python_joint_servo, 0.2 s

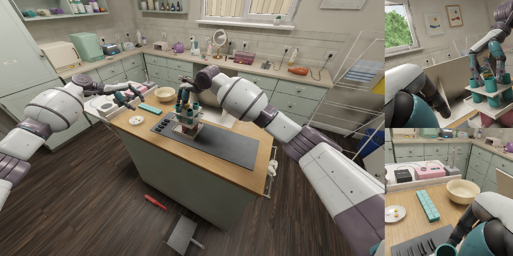R joints 73 24 -58 87 59 -64 42, 791 73 205, -13 38 -91, 95 30 -1, 17, tips 22 31 153, 23 82 155, 9 56 79. L joints 66 47 -43 65 121 -68 -47, 802 310 213, -4 -56 -83, -60 68 -43, 27, tips 21 -25 153, 23 -91 155, 8 -54 93. Torso joints 553. Base. Head 0 43. Camera 132 0 649, 73 0 -68, 0 -100 0
right.servo_j([1.279, 0.424, -1.011, 1.517, 1.034, -1.125, 0.740])
right.gripper.move(0.017)
right.move_thumb(0.022, 0.031, 0.153)
right.move_index(0.023, 0.082, 0.155)
right.move_middle(0.009, 0.056, 0.079)
left.servo_j([1.151, 0.813, -0.749, 1.132, 2.112, -1.193, -0.829])
left.gripper.move(0.027)
left.move_thumb(0.021, -0.025, 0.153)
left.move_index(0.023, -0.091, 0.155)
left.move_middle(0.008, -0.054, 0.093)
torso.move(0.553)
base.move(0.000, 0.000, 0.000)
head.move(0.003, 0.750)

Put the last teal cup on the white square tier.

right.servo_j([1.269, 0.424, -1.015, 1.514, 1.028, -1.113, 0.737])
right.gripper.move(0.001)
right.move_thumb(0.023, 0.043, 0.150)
right.move_index(0.024, 0.070, 0.153)
right.move_middle(0.009, 0.055, 0.079)
left.servo_j([1.150, 0.812, -0.749, 1.130, 2.112, -1.193, -0.830])
left.move_index(0.022, -0.091, 0.155)
left.move_middle(0.008, -0.054, 0.092)
